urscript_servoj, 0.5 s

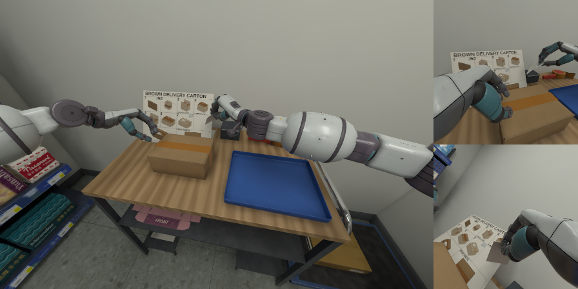R joints 103 48 -83 110 -5 -30 90, 852 -31 231, 64 43 -64, 58 27 77, 0, tips 21 50 152, 29 65 153, 5 70 153. L joints 115 70 -91 104 109 -32 17, 759 251 189, 0 -59 -81, -95 25 -18, 27, tips 21 -34 153, 30 -82 155, 6 -82 154. Torso joints 430. Base. Camera 225 -5 536, 79 -4 -61, -6 -100 0
servoj([1.8058, 0.8434, -1.4447, 1.9168, -0.0925, -0.5300, 1.5785]) # right
rq_move(255) # right
set_thumb([0.021, 0.050, 0.152]) # right
set_index([0.029, 0.065, 0.153]) # right
set_middle([0.005, 0.070, 0.153]) # right
servoj([2.0105, 1.2171, -1.5857, 1.8220, 1.8987, -0.5563, 0.3014]) # left
rq_move(197) # left
set_thumb([0.021, -0.034, 0.153]) # left
set_index([0.030, -0.082, 0.155]) # left
set_middle([0.006, -0.082, 0.154]) # left
set_torso([0.430])
set_base([0.000, 0.000, 0.0000])

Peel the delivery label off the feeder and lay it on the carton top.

servoj([1.9388, 0.8244, -1.5835, 1.8497, 0.0550, -0.0957, 1.5161]) # right
set_thumb([0.022, 0.058, 0.149]) # right
set_index([0.029, 0.057, 0.150]) # right
set_middle([0.006, 0.068, 0.152]) # right
set_base([0.000, 0.000, 0.0001])
